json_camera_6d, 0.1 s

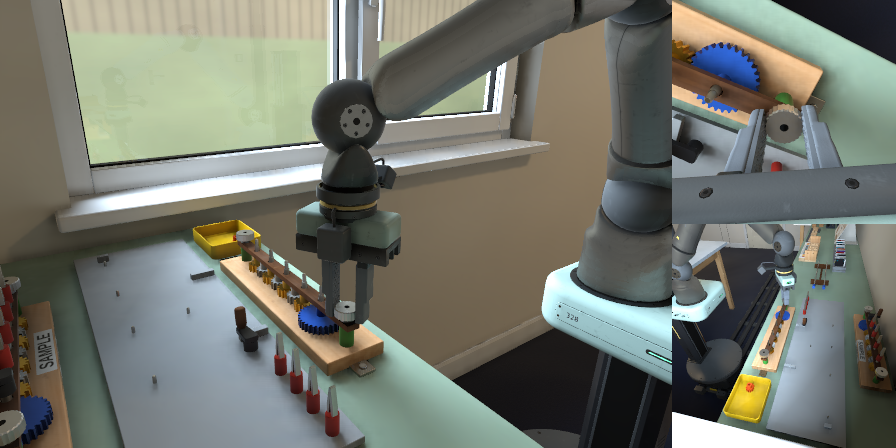R 14 100 550, 0 95 33, 89 15 -43, 28. Camera 1143, 0 -94 -33
{"arm": {"position": [0.014, 0.100, 0.550], "rotation": [0.452, -0.291, 0.843, 0.892, 0.146, -0.428], "gripper": 0.028}}

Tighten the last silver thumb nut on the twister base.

{"arm": {"position": [0.013, 0.100, 0.550], "rotation": [0.550, -0.272, 0.789, 0.835, 0.178, -0.521], "gripper": 0.000}}
